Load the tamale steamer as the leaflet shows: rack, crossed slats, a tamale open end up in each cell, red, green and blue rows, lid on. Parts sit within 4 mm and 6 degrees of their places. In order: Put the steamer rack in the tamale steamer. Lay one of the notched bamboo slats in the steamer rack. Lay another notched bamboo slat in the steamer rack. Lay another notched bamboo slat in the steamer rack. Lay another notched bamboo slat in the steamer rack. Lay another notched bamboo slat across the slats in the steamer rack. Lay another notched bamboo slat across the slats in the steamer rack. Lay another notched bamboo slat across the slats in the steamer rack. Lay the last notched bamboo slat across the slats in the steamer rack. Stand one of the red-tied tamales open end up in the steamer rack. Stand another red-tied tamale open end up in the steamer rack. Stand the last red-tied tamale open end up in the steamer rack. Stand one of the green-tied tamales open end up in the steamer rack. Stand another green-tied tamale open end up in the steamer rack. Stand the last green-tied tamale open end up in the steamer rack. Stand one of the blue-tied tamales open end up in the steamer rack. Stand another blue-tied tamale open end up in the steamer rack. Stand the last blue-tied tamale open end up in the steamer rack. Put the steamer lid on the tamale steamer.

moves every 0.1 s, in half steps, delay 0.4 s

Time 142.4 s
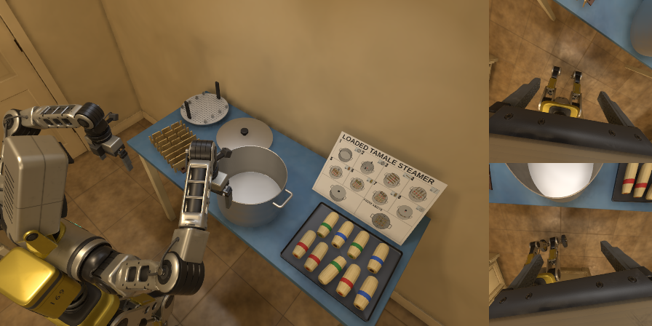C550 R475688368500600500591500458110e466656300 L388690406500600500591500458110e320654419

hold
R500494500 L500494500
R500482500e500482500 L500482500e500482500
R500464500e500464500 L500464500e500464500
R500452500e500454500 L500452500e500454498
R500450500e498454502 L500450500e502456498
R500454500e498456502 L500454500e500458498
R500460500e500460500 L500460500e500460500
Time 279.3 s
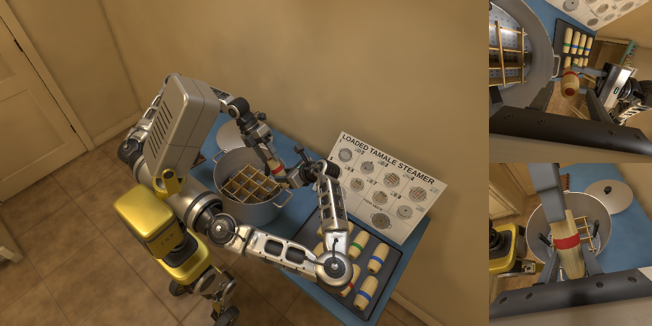C550 R532706405446571546565500576041e555676308 L525695411553571453553429454060e435662476

hold
L498500500500500500496
hold
L500500500500500500496
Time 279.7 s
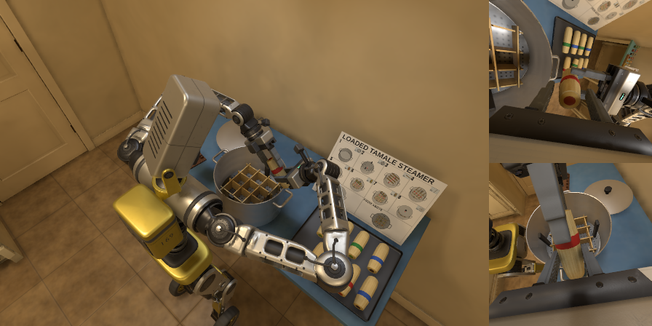C550 R532706405446571546565500576041e555676308 L528699408553571453553429454060e439663474

hold
L500500500500500500496
hold
L500500500500500500496
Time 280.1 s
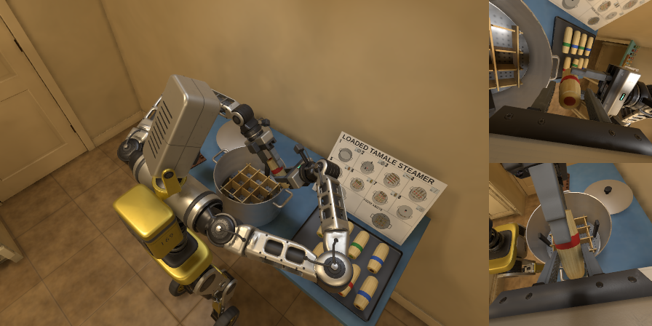C550 R532706405446571546565500576041e555676308 L528699408553571453553429454056e439663474

hold
L500500500500500500496
hold
L500500500500500500496
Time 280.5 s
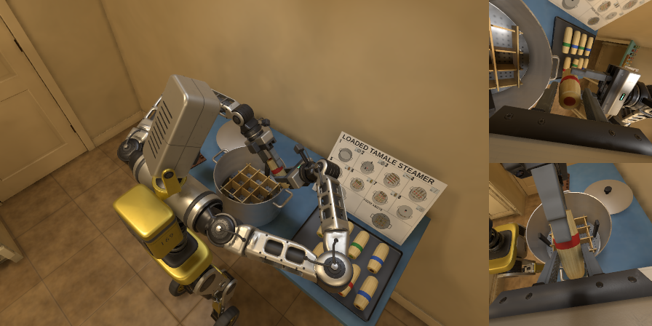C550 R532706405446571546565500576041e555676308 L528699408553571453553429454048e439663474

hold
L500498500500500500496
hold
R500500500500500500517 L500500500500498500496
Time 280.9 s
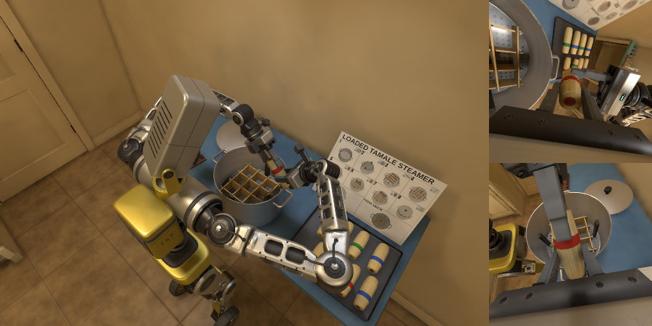C550 R532706405446571546565500576041e555676308 L528699408553571454553429454038e439663474

hold
L500498500500500500500
L500498500
L500498500500500500496
hold
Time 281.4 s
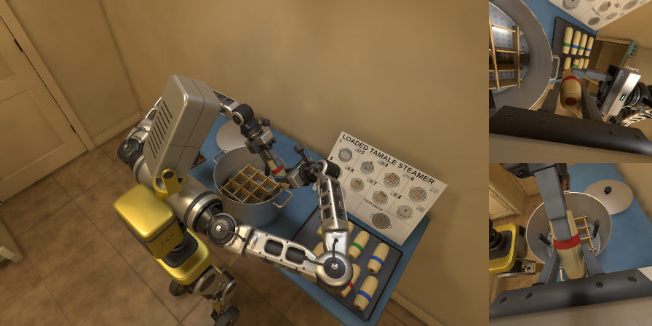C550 R532706405446570546565500576055e555676308 L528699408553571454554430454037e439663474

hold
R524486476
R547476451501498496500 L496500501502502498500
R555502436505486483500 L477504506514514498500e487490504
R554536434507470469497 L457508513529526499500
